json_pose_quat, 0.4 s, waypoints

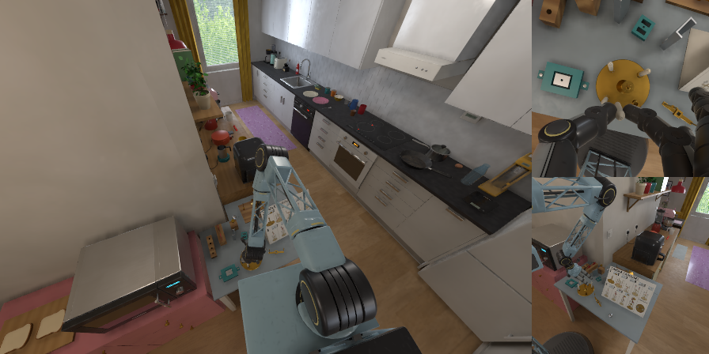R 429 178 192, 30 8 -95, 38 -93 4, 6, tips 0 -16 175, 30 98 176, 0 13 178, -30 95 176. Base. Camera 17 184 1337, 66 -17 -73, -25 -97 0
{"arm": {"position": [0.429, 0.178, 0.192], "rotation": [0.008, -0.968, -0.193, -0.158], "gripper": 0.006, "thumb": [0.000, -0.016, 0.175], "index": [0.030, 0.098, 0.176], "middle": [0.000, 0.013, 0.178], "ring": [-0.030, 0.095, 0.176]}, "base": [0.000, 0.000, 0.000]}

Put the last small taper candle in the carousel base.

{"arm": {"position": [0.427, 0.121, 0.133], "rotation": [0.006, -0.972, -0.174, -0.158], "gripper": 0.000, "thumb": [0.000, -0.005, 0.171], "middle": [0.000, -0.005, 0.170], "ring": [-0.030, 0.094, 0.176]}}
